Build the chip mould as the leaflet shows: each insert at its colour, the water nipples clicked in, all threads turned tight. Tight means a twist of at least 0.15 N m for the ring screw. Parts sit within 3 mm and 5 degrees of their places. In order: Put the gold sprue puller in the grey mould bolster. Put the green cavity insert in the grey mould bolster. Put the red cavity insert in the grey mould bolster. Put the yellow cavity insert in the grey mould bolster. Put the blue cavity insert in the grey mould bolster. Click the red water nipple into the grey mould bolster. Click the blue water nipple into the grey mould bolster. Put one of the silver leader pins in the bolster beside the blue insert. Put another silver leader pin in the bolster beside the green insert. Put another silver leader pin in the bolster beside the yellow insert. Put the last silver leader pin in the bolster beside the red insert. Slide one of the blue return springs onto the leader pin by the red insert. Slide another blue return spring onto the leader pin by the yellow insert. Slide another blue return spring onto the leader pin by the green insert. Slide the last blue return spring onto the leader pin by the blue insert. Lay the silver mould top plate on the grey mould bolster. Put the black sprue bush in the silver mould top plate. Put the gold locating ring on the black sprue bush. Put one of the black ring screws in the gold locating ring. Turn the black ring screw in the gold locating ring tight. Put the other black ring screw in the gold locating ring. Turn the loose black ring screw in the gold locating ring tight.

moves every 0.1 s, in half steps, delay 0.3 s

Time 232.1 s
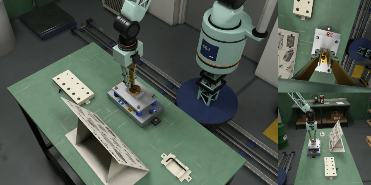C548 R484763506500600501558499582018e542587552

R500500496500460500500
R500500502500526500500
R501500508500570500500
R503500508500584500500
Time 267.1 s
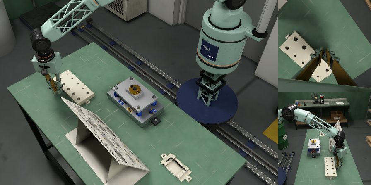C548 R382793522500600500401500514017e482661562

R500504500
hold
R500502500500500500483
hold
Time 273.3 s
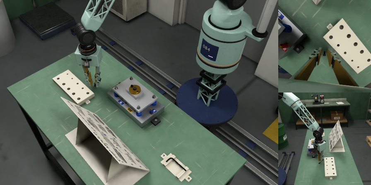C548 R432789534500600503403500525031e504617564

R503494512524570481500
R503496512522570480500
R503498512518570478500
R503498514515570474500
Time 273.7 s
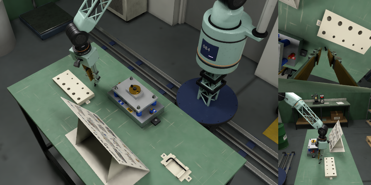C548 R433785536514598515426500567031e501624561

R503500514511570473500
R503502512507570471500
R505498512503570472500
R503500512499570470500
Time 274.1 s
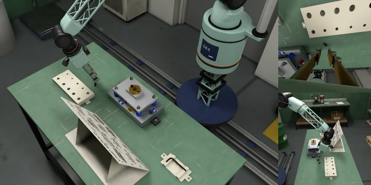C548 R434784539537592513468499595031e491637565

R503498512495572470500
R501498512489572471500
R503496512485572471500
R501496512483572474500
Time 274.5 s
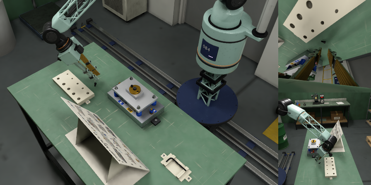C548 R434783541556582487524499597031e482648577

R499496510481572476500
R499496512478574480500
R499496512476574482500
R501494512474574485500
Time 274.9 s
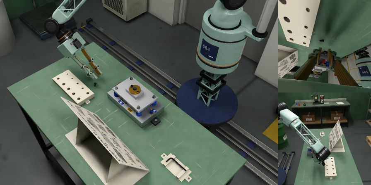C548 R435783543556571456563499578031e478648595

R497496512473572489500
R499498514473570493500
R497504514473568495500
R499508512478560496500
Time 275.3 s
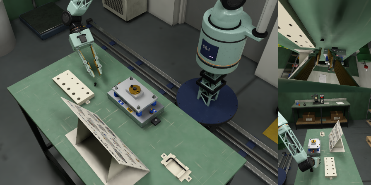C548 R435782545531555422593500537031e479640614

R499514512482546498500
R499516508488532499500
R498518504494520501500
R500514502496510500500
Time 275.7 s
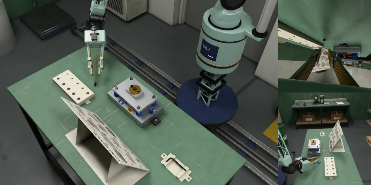C548 R435783547496540409600500495031e480638624

R500510500
R498506500500500500500
hold
hold
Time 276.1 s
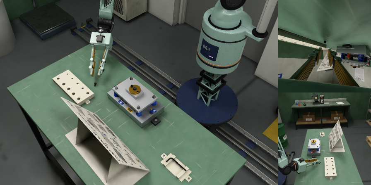C548 R435786548486537408599500485031e478641625

hold
R497510486500496500497
R491520473502492500500
R491534473502492500500
R494538484500496500500
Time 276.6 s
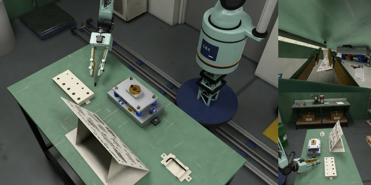C548 R434786548487537408599500486031e478642624

R497534494
R500524498
R502510502
R500506502
